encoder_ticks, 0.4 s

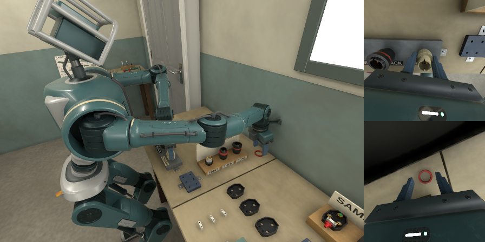R joints 83 22 -96 41 -93 70 -149, 662 -257 34, 17 -3 -98, -18 -98 0, 56. L joints 91 -5 -105 105 -94 74 -81, 277 -96 49, 0 -1 -100, -20 -98 1, 38. Torso joints 340. Base. Camera 103 -684 598, 33 79 -53, 90 -43 -8
2988,2303,953,2520,991,2847,350,56,3083,1994,851,3245,984,2896,1124,38,340,0,0,2048

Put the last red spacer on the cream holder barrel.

2988,2304,953,2520,991,2847,350,56,3086,1994,848,3244,989,2892,914,34,340,0,0,2048
